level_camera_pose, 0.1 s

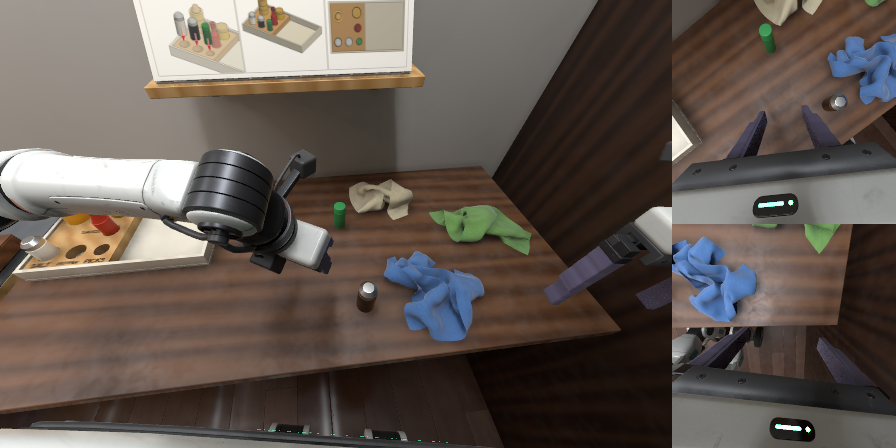R 401 346 159, 1 100 0, 100 -1 -5, 128. L -53 381 248, 14 93 35, 92 1 -40, 66. Base. Head 3 49. Camera 1303, 0 75 66, 100 0 0
R600586290501600500600499495128 L487595312514593535592501460066 B500500500 E500500

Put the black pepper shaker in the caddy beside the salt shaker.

L497596308518592533587500451066 E500499
